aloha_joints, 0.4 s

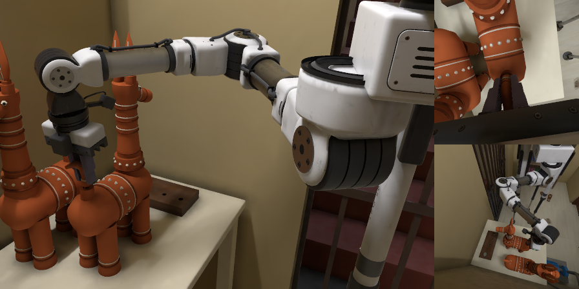R joints 66 97 -90 109 92 -95 -34, 697 -122 246, -3 -15 -99, -98 21 0, 16. Torso joints 591. Base. Camera 313 465 630, 18 -89 -42, -98 -22 5
[1.146, 1.693, -1.567, 1.910, 1.601, -1.663, -0.595, 0.15, 0.591, 0.000, 0.000, 0.000]

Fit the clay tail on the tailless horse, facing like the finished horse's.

[1.144, 1.678, -1.583, 1.910, 1.583, -1.654, -0.594, 0.08, 0.591, 0.000, 0.000, 0.000]
